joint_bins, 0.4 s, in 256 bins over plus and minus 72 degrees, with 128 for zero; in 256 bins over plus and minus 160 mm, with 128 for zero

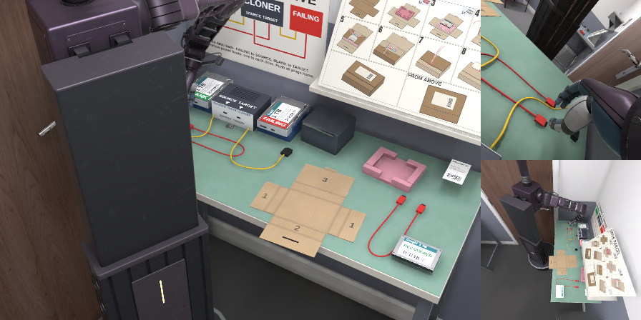R joints 61 58 -115 68 -44 59 43, 334 -328 77, 0 0 -100, -50 87 0, 25, tips 13 21 104, 20 58 105, 5 60 105, -8 34 55, -18 33 50. Torso joints 851. Base. Camera -996 261 1138, 65 -37 -66, -51 -86 -1

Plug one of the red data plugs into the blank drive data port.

114 114 133 102 136 132 114 96 128 126 128 128 130 128 128 129 129 128 128 129 128 128 129 128 128 128 128
